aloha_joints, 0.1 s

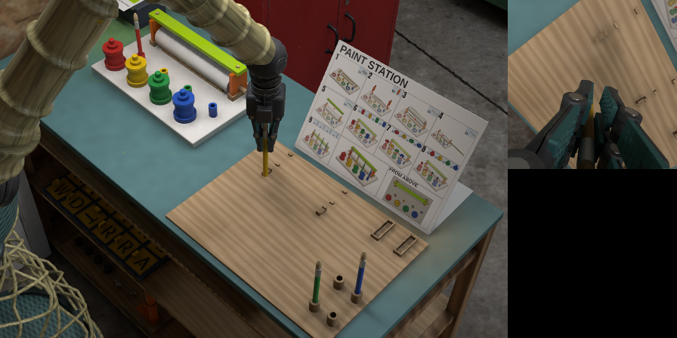R joints 152 18 -4 115 -25 -37 -36, 652 -367 207, 1 -1 -100, 69 -72 1, 11. Torso joints 618. Base. Camera -153 -1259 1407, 44 51 -73, 76 -65 0
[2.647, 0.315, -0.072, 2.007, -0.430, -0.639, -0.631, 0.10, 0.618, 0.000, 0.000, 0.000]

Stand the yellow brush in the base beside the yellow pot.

[2.635, 0.253, -0.001, 2.012, -0.384, -0.638, -0.576, 0.00, 0.618, 0.000, 0.000, 0.001]
